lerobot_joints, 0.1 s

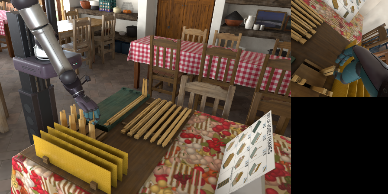R joints 50 52 27 127 -3 -26 -36, 438 -108 920, 0 0 -100, 100 1 0, 22, tips 15 28 124, 24 65 125, 6 66 125, -10 40 66, -21 39 59. Torso joints 824. Base. Camera 1083 -804 1526, -41 79 -45, 88 48 5
{"j1.pos": 50.3, "j2.pos": 52.1, "j3.pos": 26.6, "j4.pos": 127.1, "j5.pos": -3.3, "j6.pos": -26.3, "j7.pos": -35.9, "grip.pos": 23, "thumb_x.pos": 15.0, "thumb_y.pos": 28.0, "thumb_z.pos": 123.7, "index_x.pos": 23.7, "index_y.pos": 65.4, "index_z.pos": 125.0, "middle_x.pos": 6.1, "middle_y.pos": 65.5, "middle_z.pos": 124.8, "ring_x.pos": -9.7, "ring_y.pos": 40.1, "ring_z.pos": 65.8, "little_x.pos": -21.0, "little_y.pos": 39.0, "little_z.pos": 59.4, "t1.pos": 824.1, "forward.pos": 0.0, "left.pos": 0.0, "turn_left.pos": 0.0}

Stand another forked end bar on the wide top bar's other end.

{"j1.pos": 49.5, "j2.pos": 57.0, "j3.pos": 25.1, "j4.pos": 125.4, "j5.pos": -4.5, "j6.pos": -29.3, "j7.pos": -36.6, "grip.pos": 18, "thumb_x.pos": 15.0, "thumb_y.pos": 32.0, "thumb_z.pos": 123.7, "index_x.pos": 24.0, "index_y.pos": 63.9, "index_z.pos": 125.3, "middle_x.pos": 6.1, "middle_y.pos": 64.0, "middle_z.pos": 125.1, "ring_x.pos": -9.8, "ring_y.pos": 39.8, "ring_z.pos": 65.2, "little_x.pos": -21.0, "little_y.pos": 38.9, "little_z.pos": 58.4, "t1.pos": 824.2, "forward.pos": -0.1, "left.pos": 0.1, "turn_left.pos": 0.0}
